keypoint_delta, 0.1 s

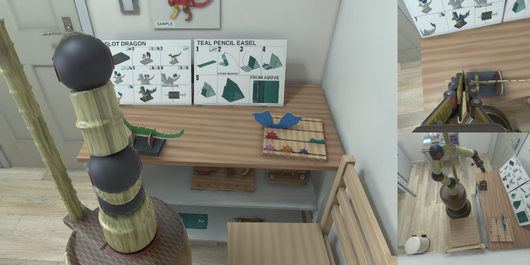R -349 746 1043, 11 88 46, 97 0 -23, 2. Base. Camera 1691, -2 65 76, 100 4 0

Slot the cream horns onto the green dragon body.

R500507500504500498495500500 B500500500
